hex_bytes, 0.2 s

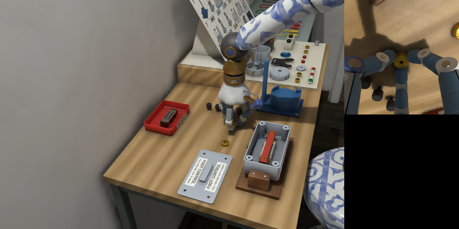R 126 623 788, 0 100 0, -100 0 -9, 19, tips 0 -18 147, 15 9 147, -15 9 147. Base. Camera 638, -6 59 81, 100 10 0

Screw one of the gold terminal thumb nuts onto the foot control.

800800800800800800FB580085A7DE7927B97BB86C7B97BA800800800
